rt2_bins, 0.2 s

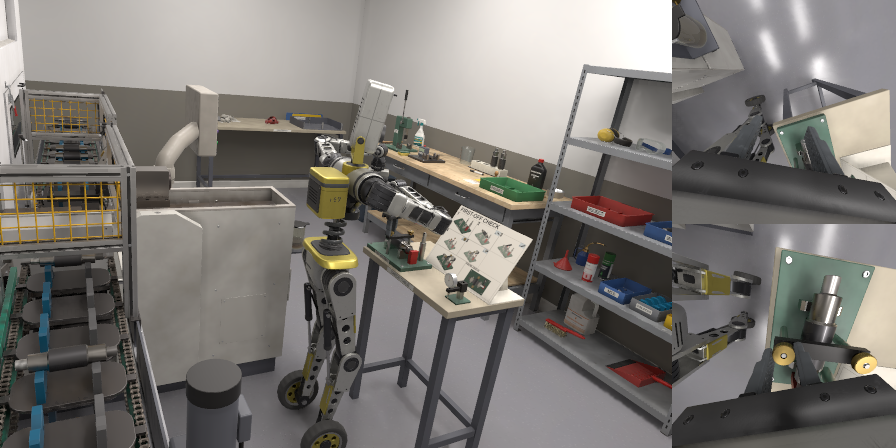R 292 72 128, 0 0 -100, 90 44 0, 28. L 313 319 231, 0 1 -100, 88 -47 0, 60. Base. Camera -808 -1735 862, 39 86 -33, 92 -38 12

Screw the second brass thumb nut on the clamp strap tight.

0 128 128 128 129 128 127 255 128 128 128 128 128 128 116 128 128 128
